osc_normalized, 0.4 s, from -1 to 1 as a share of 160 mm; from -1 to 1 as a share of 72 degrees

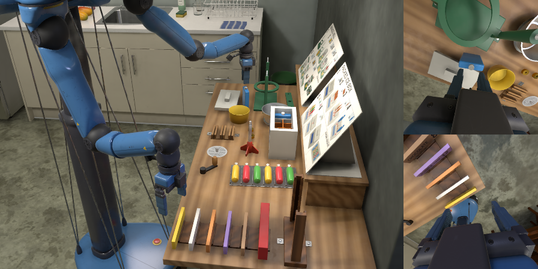R 519 -248 196, 0 0 -100, 0 -100 0, 94. L 286 745 157, 0 0 -100, 61 -80 0, 35. Base. Camera 1141 -1042 1063, -45 72 -53, 86 52 -3

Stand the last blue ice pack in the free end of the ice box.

[0.000, 0.000, 0.000, 0.000, 0.000, 0.000, -1.00, -0.005, 0.006, -0.186, 0.000, 0.000, 0.000, 0.26, 0.000, 0.000, 0.000]
